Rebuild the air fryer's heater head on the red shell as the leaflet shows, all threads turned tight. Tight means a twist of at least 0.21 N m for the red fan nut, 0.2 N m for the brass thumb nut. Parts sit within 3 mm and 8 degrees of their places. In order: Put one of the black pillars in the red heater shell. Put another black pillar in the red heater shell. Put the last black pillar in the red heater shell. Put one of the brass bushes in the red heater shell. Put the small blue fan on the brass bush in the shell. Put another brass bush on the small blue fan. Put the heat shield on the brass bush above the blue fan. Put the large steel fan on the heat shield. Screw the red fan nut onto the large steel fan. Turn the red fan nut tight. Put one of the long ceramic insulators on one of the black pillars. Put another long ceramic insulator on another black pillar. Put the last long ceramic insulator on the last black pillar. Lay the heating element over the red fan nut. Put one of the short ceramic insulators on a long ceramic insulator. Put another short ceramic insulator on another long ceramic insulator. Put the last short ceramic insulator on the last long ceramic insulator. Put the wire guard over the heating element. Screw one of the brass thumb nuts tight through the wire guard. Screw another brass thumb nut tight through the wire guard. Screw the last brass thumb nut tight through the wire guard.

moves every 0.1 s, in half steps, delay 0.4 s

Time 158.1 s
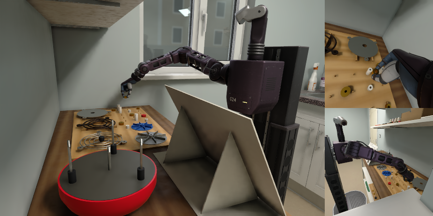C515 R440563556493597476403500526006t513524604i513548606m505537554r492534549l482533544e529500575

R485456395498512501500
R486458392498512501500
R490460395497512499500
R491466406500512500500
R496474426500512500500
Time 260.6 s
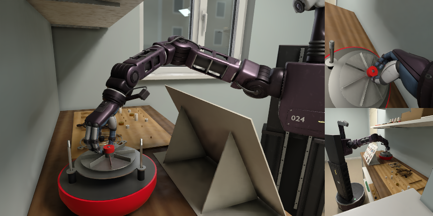C515 R464562373504600497439500421030t508515605i520558605m505558605r491534556l482532550e512498447

R452502525
R472500496
R514498468
R545498457
R552496475
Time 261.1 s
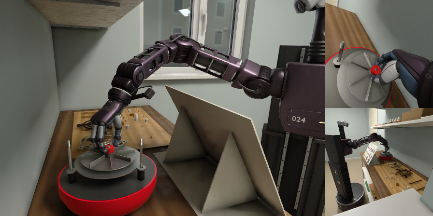C515 R463561377504600496439500421026t513520605i520560605m505559605r491534556l482532550e512499450

R532496502
R492500532
R459502545
R454502525
R472500496
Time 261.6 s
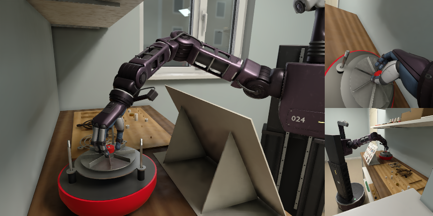C515 R469561372504600497439499421026t513520605i520558605m505558605r491534556l482532550e513495447

R514496466
R545496455e510464468
R554496475t502501500
R534496503t505506499
R493500534
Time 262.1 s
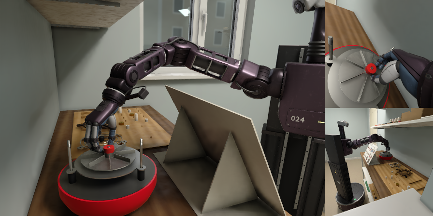C515 R462561375504600497439500421026t511519605i520559605m505558605r491534556l482532550e511499448

R459502545t500501500
R454502525
R472500498
R506498480
R528498482
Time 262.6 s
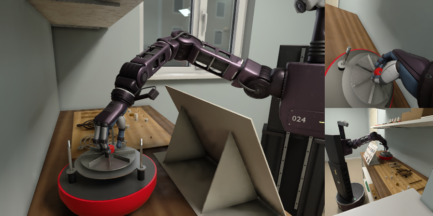C515 R464561377504600496439499421027t513521604i521561606m505559605r491534556l482532550e512497450

R528500492
Rt502501500
hold
hold
Rt501501499
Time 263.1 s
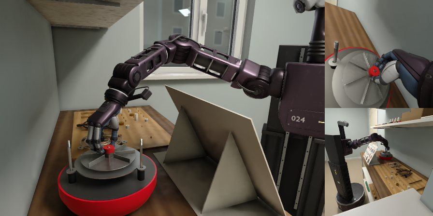C515 R465561375504600497439500421026t511519605i520558605m505558605r491534556l482532550e512497448

R504498498
hold
R504498496
Rt501502500
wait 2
R502500500t501500500i500496500m500495500
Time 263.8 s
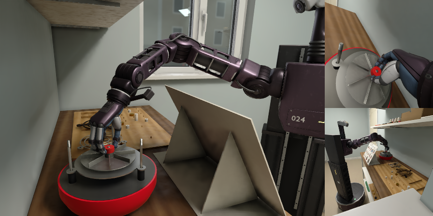C515 R465562375504600497439500421026t512519604i520558605m505558605r491534556l482532550e512497448

R500500502t500499500
Ri500495500m500495500
Rt500506499i499498499m500498499
Rt501518496i499494498m500493497r500500498l501501499
R504498500500502500500t502524493i498491497m499491495l501501498
R504498500500512500500t503526491i499489496m499489494r500500497
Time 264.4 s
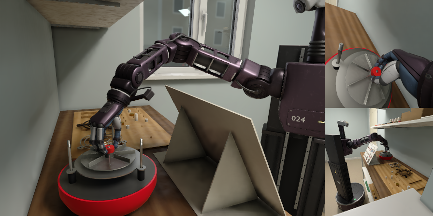C515 R465562375504600496439500421024t512518604i520555605m505554605r491534556l482532550e512497448

R502498498500524500500t504528489i498486495m499487494l501500498
R502498498500532500500t504528489m500487494r500500498l500500498
R502498498500532500500t505532486i497484494m500484493r500500498l500500498
R502498500500532500500t507535483i497482493m500482492r500500498l500500498e523450452
R502498500500532500500t508539480i497480492m500480490r500500498
R504498500502534500500m499480490r500500498l500501498e523462450
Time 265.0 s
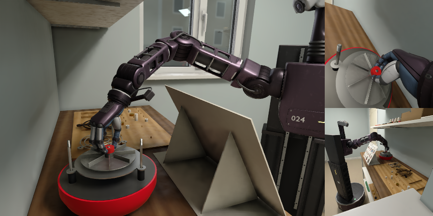C515 R465562375504600496431500427019t511522604i520553605m504553604r492534553l483533547e514492445

R502498498502530500500t508537482i499481492m500481491r500500498e515478464
R502498500500522500500t508535484m502484492r500501498
Rt507533485i499483493m502485492l500501499
Rt506530487i497486494m503488494r500501499
Rt505527489i497487495m500489495r500501499
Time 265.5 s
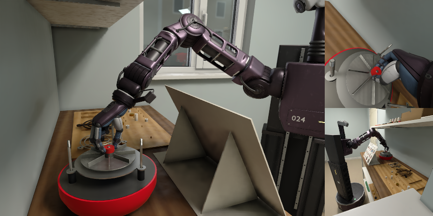C515 R465562375503600496414500448018t510522604i517554605m503552605r492534550l482534544e519482433

Rt505525491i498488496
R504498498500506500500t505524491m500490495r500501499e500502500
R504498498500520500500t505523492e504498488
R504498498500534500500e506496480
R504498496500538500500t506524491m500489495e504498478
